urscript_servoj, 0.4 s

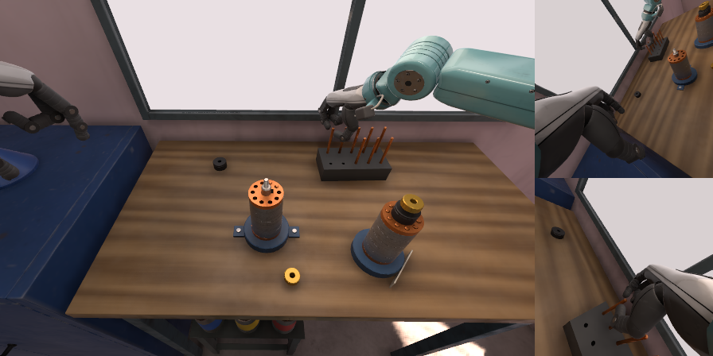R joints 109 39 -96 89 78 -49 27, 646 -143 946, 8 5 -100, 87 49 9, 8, tips 18 31 107, 18 64 108, 7 43 74. L joints 149 81 -104 127 104 -76 19, 419 288 1078, 0 0 -100, -87 50 0, 48, tips 15 -3 124, 15 -90 125, 6 -44 74. Torso joints 212. Base. Head 1 46. Camera 189 1 1266, 69 1 -72, 2 -100 0
servoj([1.9017, 0.6889, -1.6731, 1.5605, 1.3588, -0.8610, 0.4648]) # right
rq_move(235) # right
set_thumb([0.018, 0.031, 0.107]) # right
set_index([0.018, 0.064, 0.108]) # right
set_middle([0.007, 0.043, 0.074]) # right
servoj([2.6091, 1.4107, -1.8147, 2.2162, 1.8173, -1.3263, 0.3387]) # left
rq_move(126) # left
set_thumb([0.015, -0.003, 0.124]) # left
set_index([0.015, -0.090, 0.125]) # left
set_middle([0.006, -0.044, 0.074]) # left
set_torso([0.212])
set_base([0.000, 0.000, 0.0000])
set_head([0.0168, 0.8038])

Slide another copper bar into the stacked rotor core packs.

servoj([1.9011, 0.6883, -1.6729, 1.5587, 1.3589, -0.8599, 0.4649]) # right
rq_move(254) # right
set_thumb([0.018, 0.036, 0.107]) # right
set_index([0.018, 0.059, 0.108]) # right
set_middle([0.006, -0.044, 0.073]) # left
